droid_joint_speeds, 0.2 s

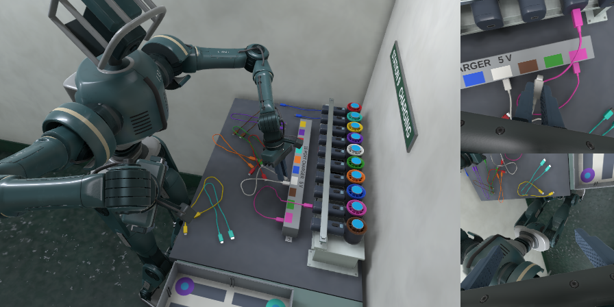R joints -25 117 41 91 -28 105 -166, 355 -313 470, -28 53 -80, 14 -81 -57, 110. L joints 82 42 -98 104 64 -65 54, 509 149 138, 34 -10 -94, -26 -96 1, 12. Torso joints 462. Base. Camera 680 -649 1012, -30 65 -69, 91 41 -1

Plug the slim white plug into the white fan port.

[0.00, -0.02, -0.01, 0.02, -0.02, -0.02, 0.00, 0.00, -0.01, 0.63, -0.02, 0.10, -0.05, 0.03, 0.30, 1.00, 0.010, 0.000, 0.000, 0.00]
